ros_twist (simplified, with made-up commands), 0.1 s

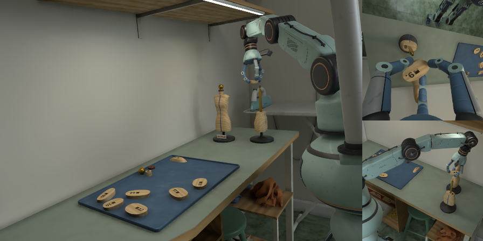R 406 -436 327, -18 23 -96, 38 91 14, 38, tips 0 -30 147, 18 11 145, -27 16 147. Base. Camera -129 949 419, 58 -79 -19, -81 -58 -9

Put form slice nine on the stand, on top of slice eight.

twist: {linear: {x: -0.109, y: -0.032, z: -0.019}, angular: {x: 0.00, y: 0.00, z: 0.00}}
gripper: {position: 0.023}
thumb: {thumb_x: 0.000, thumb_y: -0.028, thumb_z: 0.005}
index: {index_x: 0.000, index_y: 0.000, index_z: 0.000}
middle: {middle_x: -0.015, middle_y: 0.040, middle_z: 0.011}
cmd_vel: {linear: {x: 0.000, y: 0.000}, angular: {z: 0.00}}
